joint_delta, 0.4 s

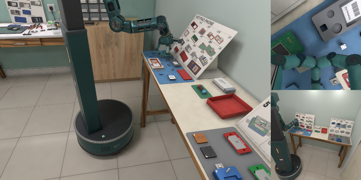R joints 37 8 94 30 -75 130, 422 -196 15, 0 0 -100, -98 -19 0, 3, tips 0 -9 136, 9 5 136, -8 5 137. Torso joints 749. Base. Camera -272 -1011 482, 40 70 -59, 87 -49 2

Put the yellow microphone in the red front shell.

R614489551539407429497t500502498i496498497m504498497 B500500500
